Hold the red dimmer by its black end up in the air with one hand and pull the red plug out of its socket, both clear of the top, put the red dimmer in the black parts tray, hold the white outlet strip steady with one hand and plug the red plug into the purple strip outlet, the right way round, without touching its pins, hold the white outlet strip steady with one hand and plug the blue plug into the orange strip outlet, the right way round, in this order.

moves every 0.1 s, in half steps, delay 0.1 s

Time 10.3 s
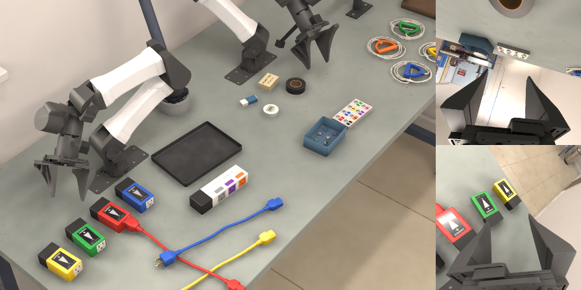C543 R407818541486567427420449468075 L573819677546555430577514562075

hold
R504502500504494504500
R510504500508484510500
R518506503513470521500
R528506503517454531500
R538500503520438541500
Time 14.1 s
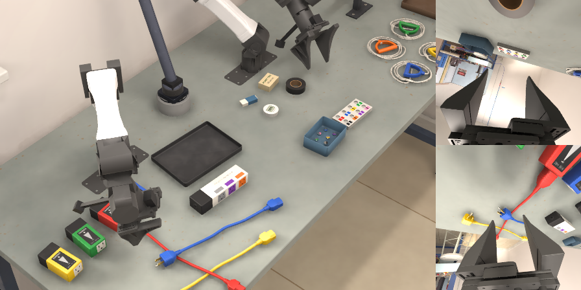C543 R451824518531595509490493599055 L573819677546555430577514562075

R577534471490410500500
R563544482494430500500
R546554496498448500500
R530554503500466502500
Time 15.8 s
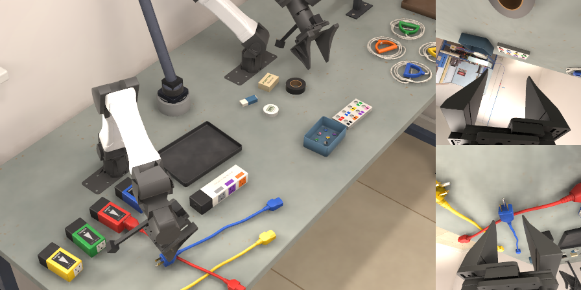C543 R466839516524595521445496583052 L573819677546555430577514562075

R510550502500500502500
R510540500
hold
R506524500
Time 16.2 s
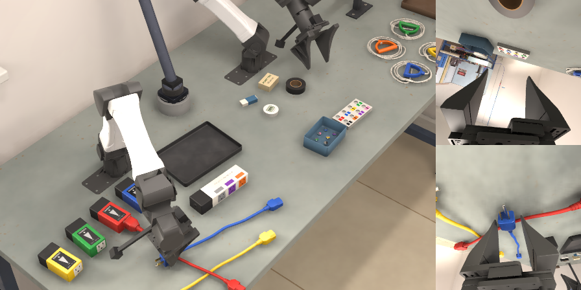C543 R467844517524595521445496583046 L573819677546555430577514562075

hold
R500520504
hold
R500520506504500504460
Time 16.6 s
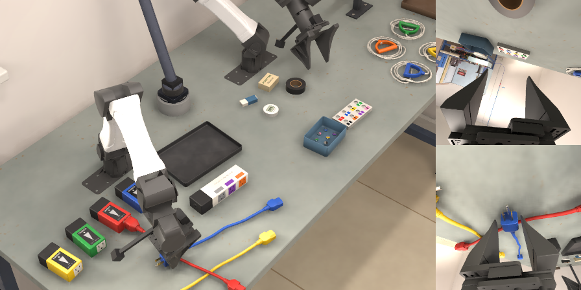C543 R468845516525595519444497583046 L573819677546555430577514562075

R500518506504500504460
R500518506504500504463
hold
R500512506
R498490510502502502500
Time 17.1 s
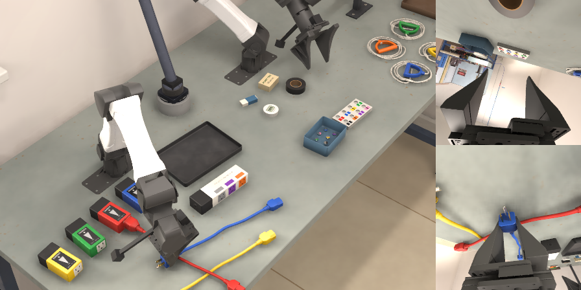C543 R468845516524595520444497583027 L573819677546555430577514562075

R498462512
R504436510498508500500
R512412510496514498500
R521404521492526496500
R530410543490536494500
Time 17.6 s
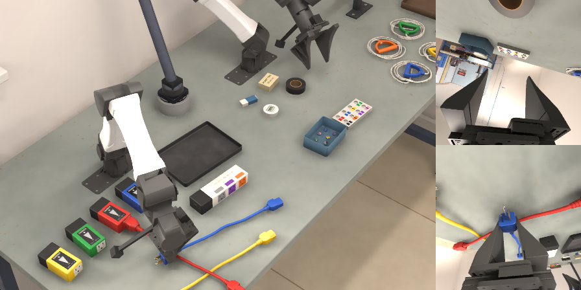C543 R467842517524595521447495584027 L573819677546555430577514562075

R535428579490548496500
R536448617494556500500
R538470652500562502500
R544480664502568504500
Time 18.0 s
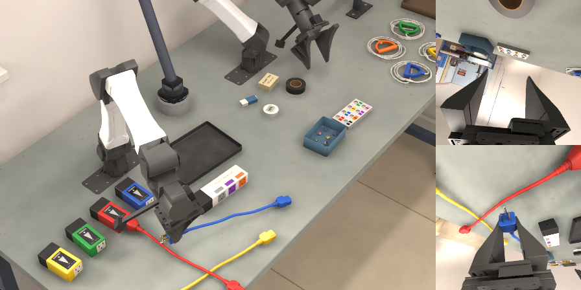C543 R472832526528595512459501591027 L573819677546555430577514562075

R552482660498570502500
R556482654496574500500
R558486652496574498500
R558488650496574496500
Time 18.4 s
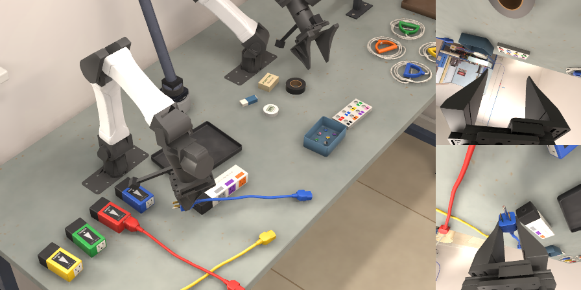C543 R480830552528596506482499598027 L573819677546555430577514562075

R558490648496574496500
R560492648496574496500
R570496649496574496500
R578500651496574496500
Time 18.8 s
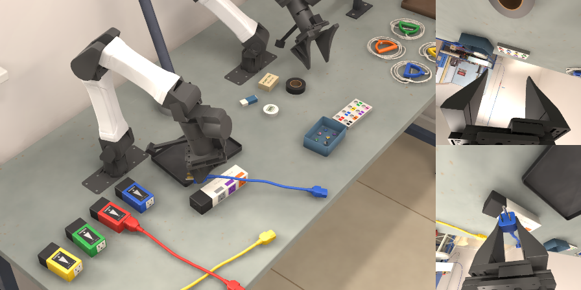C543 R487829571528596500501500600027 L573819677546555430577514562075

R572502655496574500500
R564502655496574502500
R564500655494574500500
R558498654494572498500
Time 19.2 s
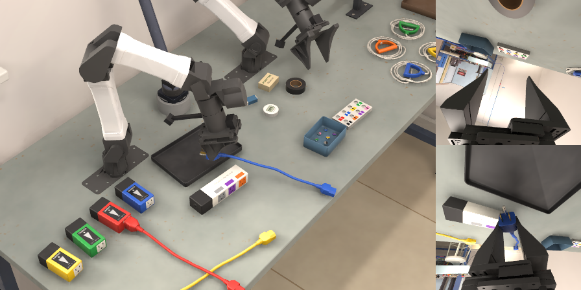C543 R495830593525597493523501597027 L573819677546555430577514562075

R548502654494572498500
R542508654494572498500
R540518654494568498500
R540526656494564496500
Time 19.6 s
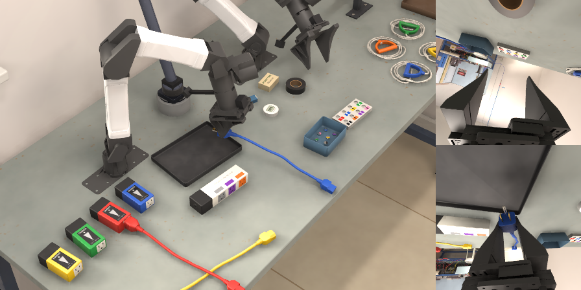C543 R502830615523596486544502590027 L573819677546555430577514562075

R538534650496556494500
R533542635498548492500
R522554605
R513564571498528496500
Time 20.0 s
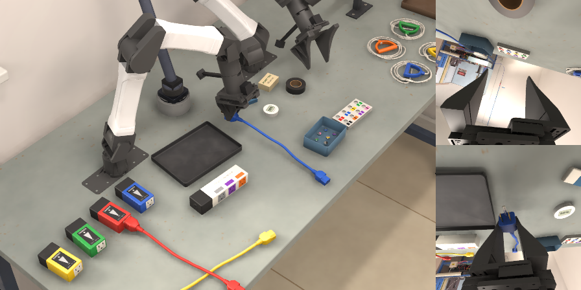C543 R507835635521596482561502580027 L573819677546555430577514562075

R506566540496520498500
R507562520496514498500
R508554508496510498500
R500550500496506500500
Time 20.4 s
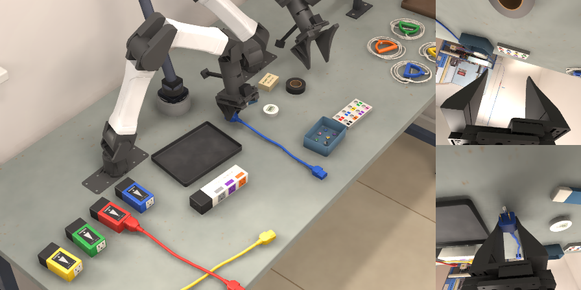C543 R507842642519596479567503574027 L573819677546555430577514562075

R494544496
R492536496
hold
hold
R494526498496500502519
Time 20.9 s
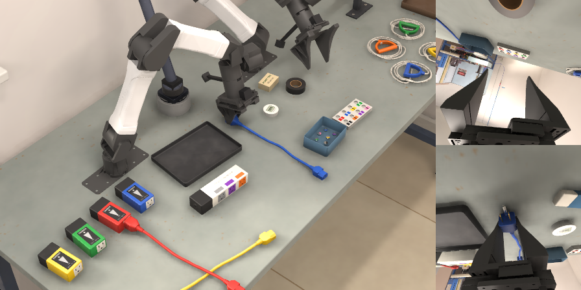C543 R507845642519596478568503573027 L573819677546555430577514562075

hold
hold
R494522498
R492506498
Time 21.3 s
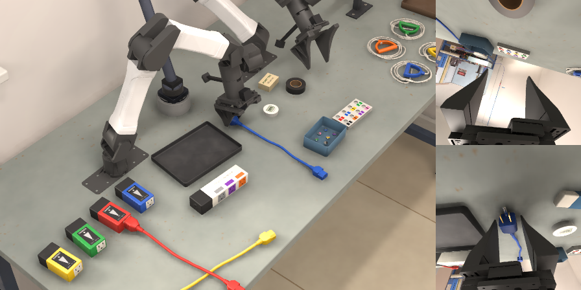C543 R507846642519596478568503573046 L573819677546555430577514562075

R488476498496500504500
R486446501498498504500
R486418509502496504500
R494394504508492502500
R503384484512488498500
R498388448514486501503
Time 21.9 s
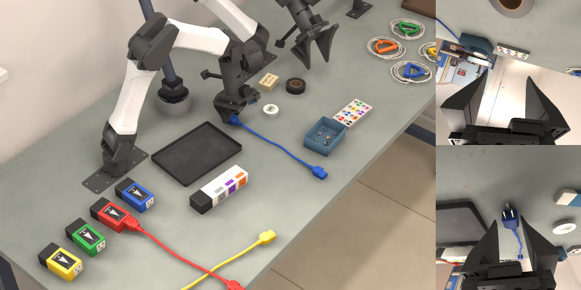C543 R507840642517596478567505574046 L573819677546555430577514562075

R486402403512486506500
R475418367512488508500
R466428347512488510500
R448436342512484508503
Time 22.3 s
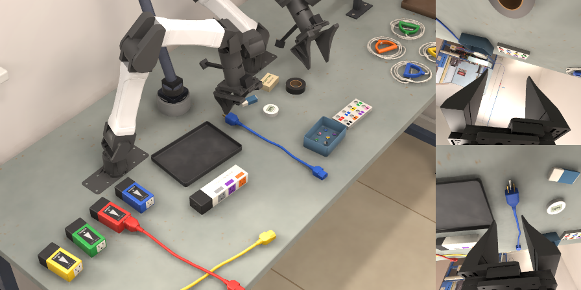C543 R508828634519597484566500575049 L573819677546555430577514562075

R436440345512482508500
R430442353514478505500
R421444359514476501500
R413450363512476498503
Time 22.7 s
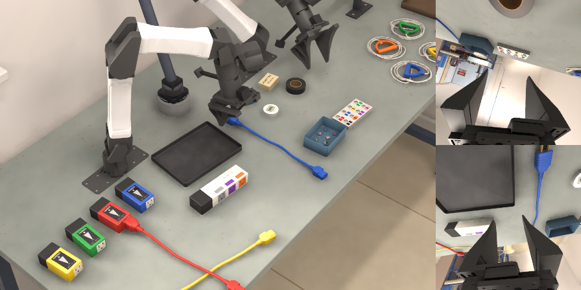C543 R503820612518598488565497576052 L573819677546555430577514562075

R405458368510474496500
R399468376508472494500
R392478382508470490500
R386484390506468488503
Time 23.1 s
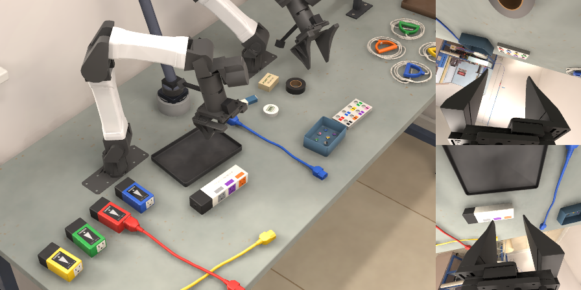C543 R492813590522597493562491578055 L573819677546555430577514562075

R382490395503466486500
R378494401499464484500
R373500409495462482500
R367506419493462482504
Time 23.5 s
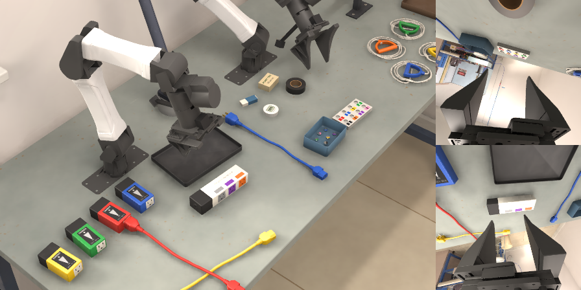C543 R479811575528596494558488580058 L573819677546555430577514562075

R365514431489460480500
R362522443485460479500
R362532457481462477500
R367540471477464477503
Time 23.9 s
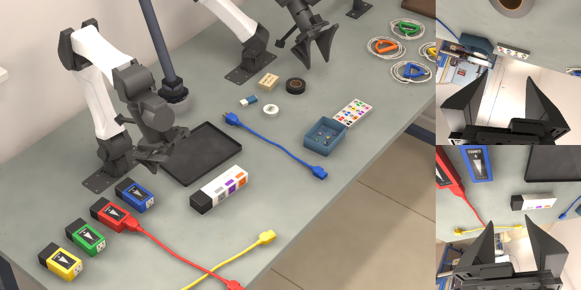C543 R461811562536593491553488584062 L573819677546555430577514562075

R379544483475468475500
R390548492475472473500
R400550498477476469500
R410550503473484465503
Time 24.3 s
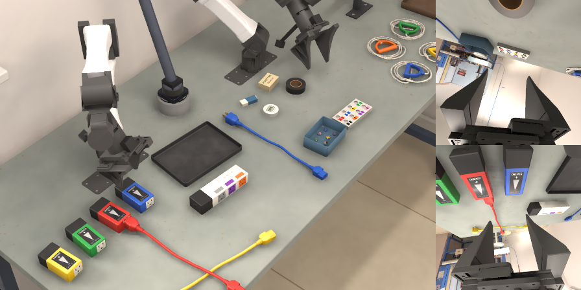C543 R441816557543589483551492586065 L573819677546555430577514562075

R416550507471494461500
R428550509469504461500
R442546510467512465500
R458544504469514473500
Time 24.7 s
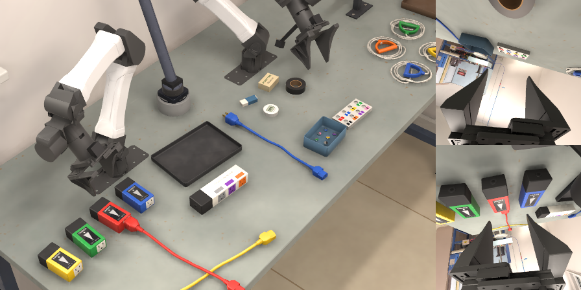C543 R425824557553581473554492583068 L573819677546555430577514562075

R476544497473508481500
R494538492476502489500
R507530486
R511520484
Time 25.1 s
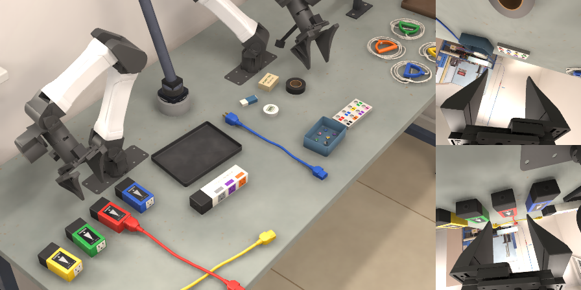C543 R420830559559571461560494580068 L573819677546555430577514562075

hold
R504506488492500500500
hold
hold
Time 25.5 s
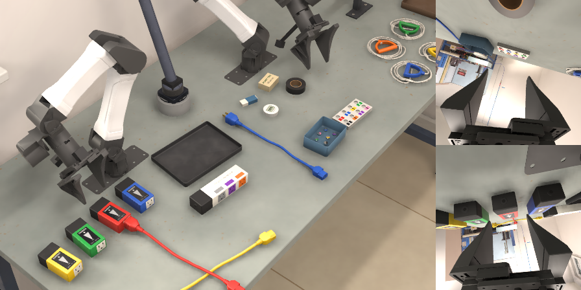C543 R421832558559570459560497580068 L573819677546555430577514562075

R508512492
R510522490
R516536489
R517546485
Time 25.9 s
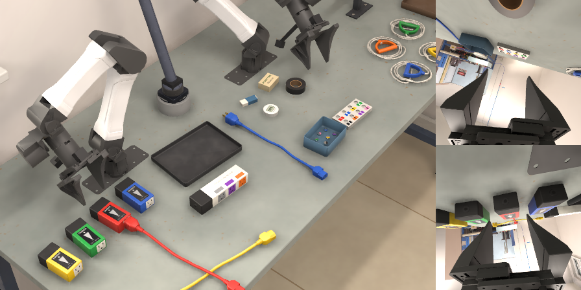C543 R421833558559570459559497580068 L573819677546555430577514562075

R515550483
R513548480496502500496
R509542480
R507534480
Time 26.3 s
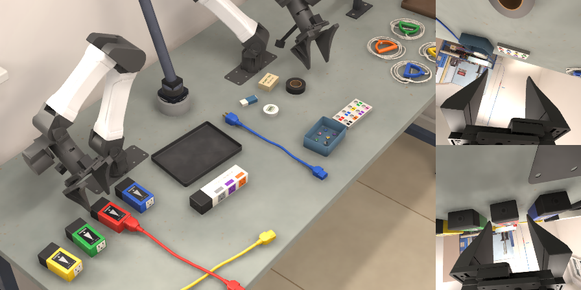C543 R423839557560570460558496581066 L573819677546555430577514562075

hold
hold
hold
hold
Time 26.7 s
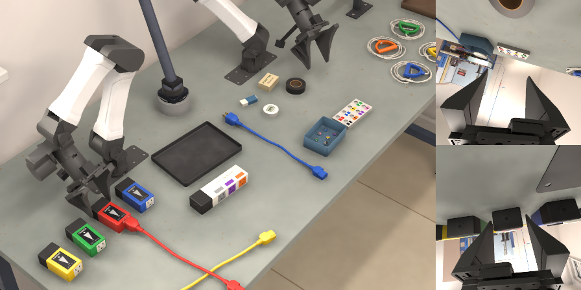C543 R423842555559570459559498581064 L573819677546555430577514562075

hold
hold
R510506500500500496460
R510506502500500494460
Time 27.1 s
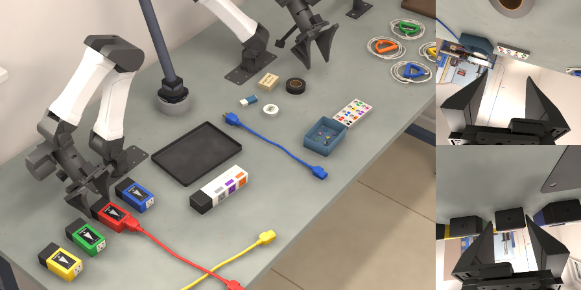C543 R423842555558570458559499580064 L573819677546555430577514562075

R510504500500500496460
R510504502500500496490
R510504502500500496490
R510504502500500496490
R510500502500500494500
R516478509502500492500
R522452513504502490500
R520422509502504488500
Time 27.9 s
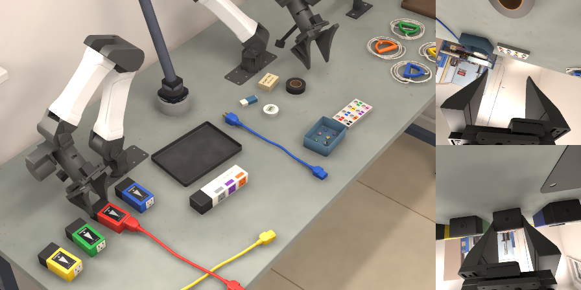C543 R423842555558570458560499580050 L573819677546555430577514562075

R516392499498506490500
R509372480492506492500
R513366468488508492500
R530366457486506489500
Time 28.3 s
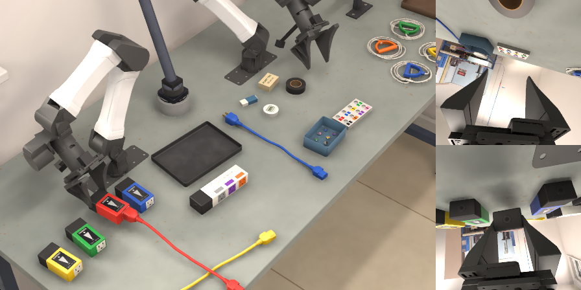C543 R423832554557570457560500580050 L573819677546555430577514562075

R550366446482502489500 L502498500
R568358437478498491500 L516492493500494502500
R581350431476496493500 L533484485500488506500
R591342429474496491500 L545476468502486512500
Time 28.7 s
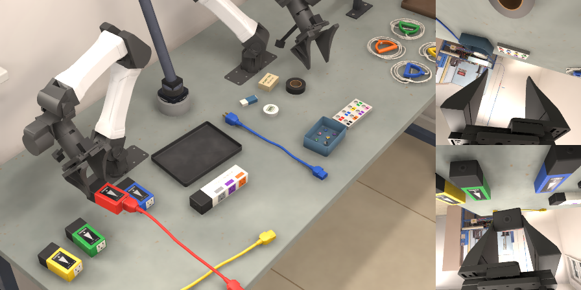C543 R426817548556569455558506581050 L573819676545556430577515562075

R597336430472498491500 L558460450501486516497
R603330434470498491500 L563448432503486524500
R606330442468500491500 L559442420505486534500
R608332450466502491500 L550434408506484542500
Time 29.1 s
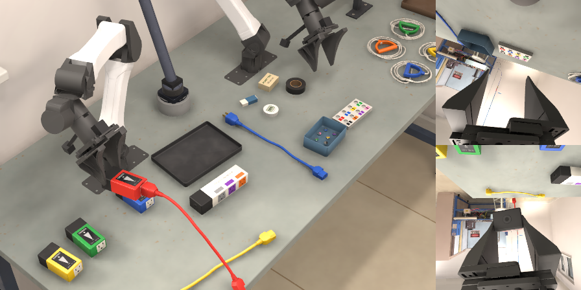C543 R439799541560565453552513584050 L577817670540562432574522564072

R608334458464504491500 L532428401508484552496
R607334476458504488500 L502424396510482558500
R608332494454506486500 L470422395512482564500
R610334514451506482500 L434422403512482564500
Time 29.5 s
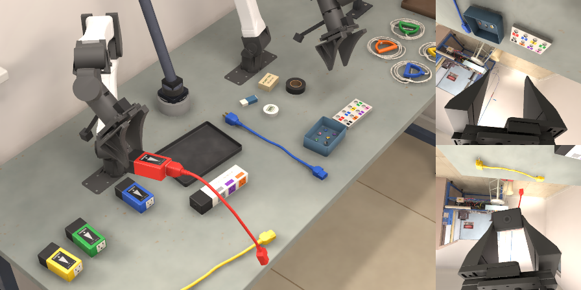C543 R456780538564559450546522586050 L584804652530569434567534566068

R609338534449508478500 L401424418513482567496
R610348552449508474500 L374428437513480567500
R608362564453508470500 L358432451516480565500
R601390576457508470500 L349434462516480563500
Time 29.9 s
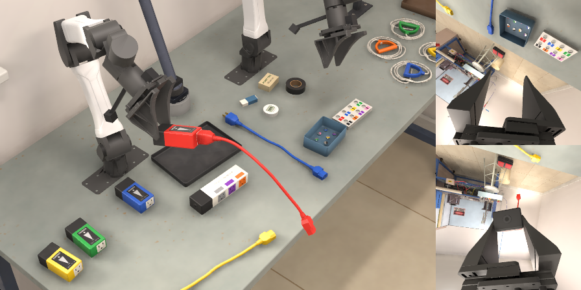C543 R471768546569551449540533586050 L574793640516574435558546567064

R591416584463510471500 L347436472516480561497
R575436591467510471500 L341438476514482561500
R562454594471512471500 L339436478514484563500
R556482598475512475500 L337432476514484563500
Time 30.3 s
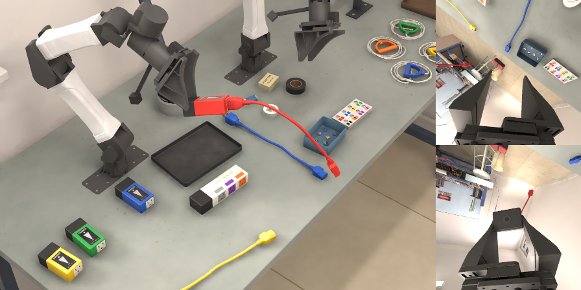C543 R486763562576542451531543585050 L554784635501578438545555570061

R552504602477512481500 L337424472514486565496
R542516606479512481500 L343414464514488563500
R530526607479512481500 L356408456512490560500
R508540614479508483500 L380412447510490554500
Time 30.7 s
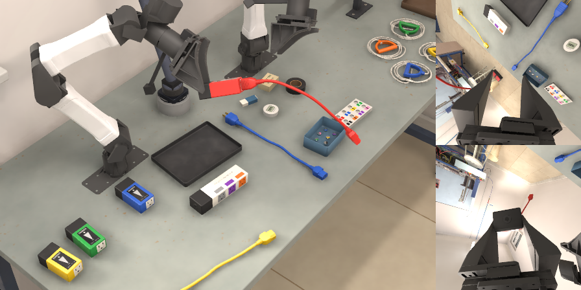C543 R493767580579538452525552582050 L533774630484579440531562573057

R487548618477504485500 L406424442506492548500
R476546613477500485500 L434456443509492538500
R470544601476500487500 L454488450
R471536575478500487500 L469504469507494518500
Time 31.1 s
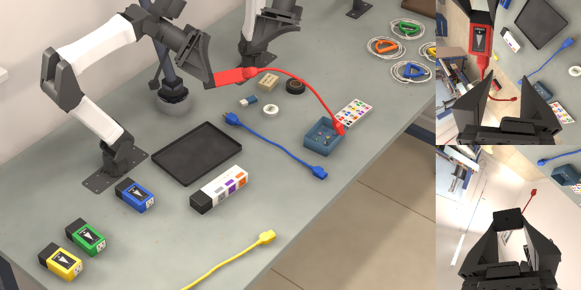C543 R494775600584533456518560578050 L521763623472575440519566573057

R476524549482504487500 L480506489504494510500
R481508521
R488494502493510486500 L492498500498496502500
hold
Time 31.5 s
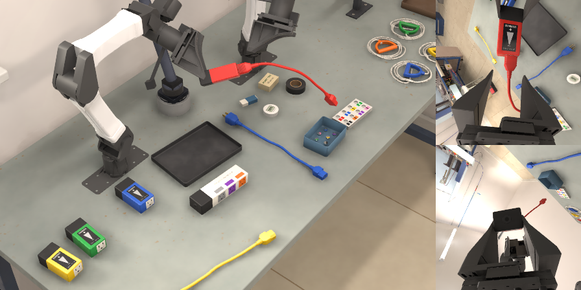C543 R491781610586530458513566574050 L518765620469576442514563576057

hold
L496488504
hold
R500482490
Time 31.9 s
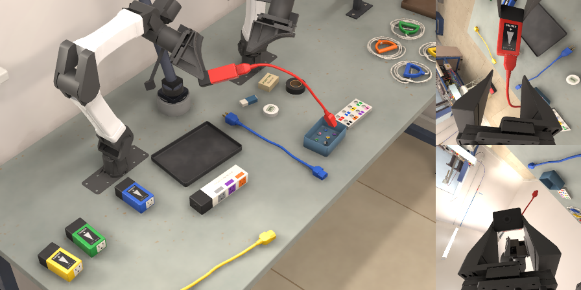C543 R491781610585530457515566574050 L518765620469575442513564576057

hold
hold
hold
hold
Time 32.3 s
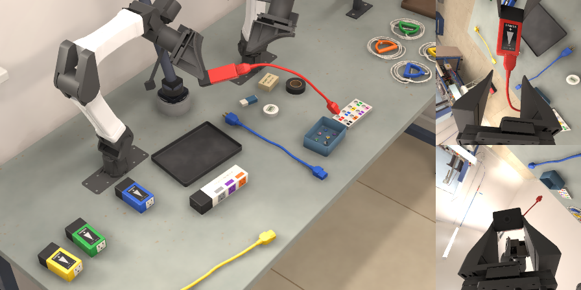C543 R491781610585529457515566574050 L518765621469575442513564576057

hold
hold
hold
hold
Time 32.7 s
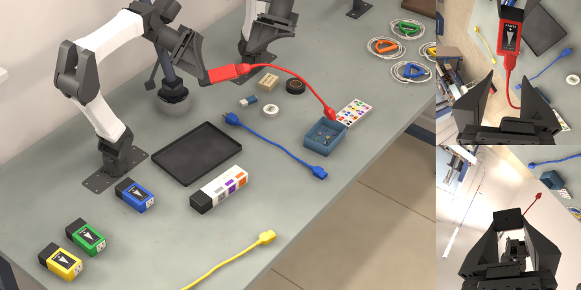C543 R491781610585529457515566574050 L518765621469575442513564576057

hold
hold
hold
hold
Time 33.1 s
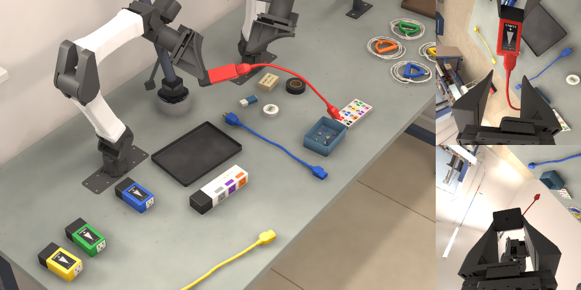C543 R491781610585529457515566574050 L518765621469575442513564576057

L498488494488498506500
L499488486484498511500
L497498486481496515500
L490508488483496515496
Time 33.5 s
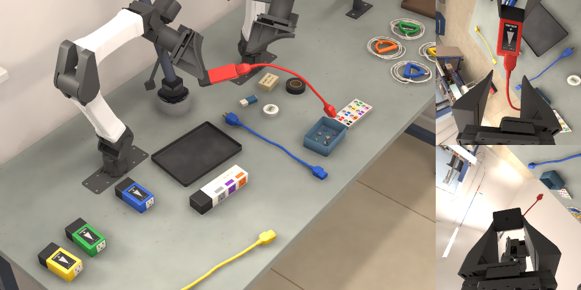C543 R491781610585529457515566574050 L518765620469574441512565575057

L487518481
L483526475490496508497
L479536461494498504500
L480548453498500504497
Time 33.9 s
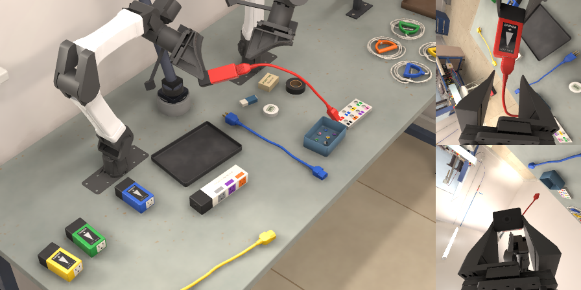C543 R491781610585529457515566574050 L517770619466572439508567574051

L478548455502500502500
L483546461
L489542466504498502500
L495536474
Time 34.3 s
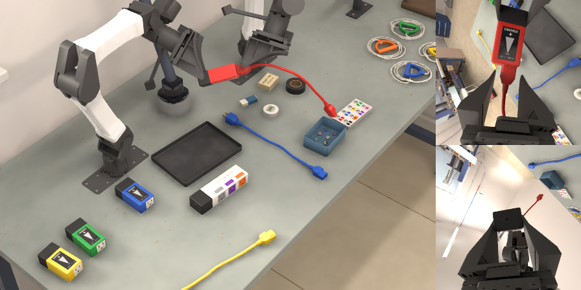C543 R491781610585529457515566574050 L513774615464571439508567574048

L499528480
hold
hold
hold
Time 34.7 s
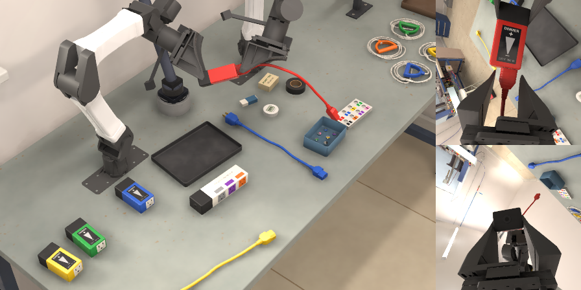C543 R491781610585529457515566574050 L513776614464571439508567574048

hold
hold
hold
hold
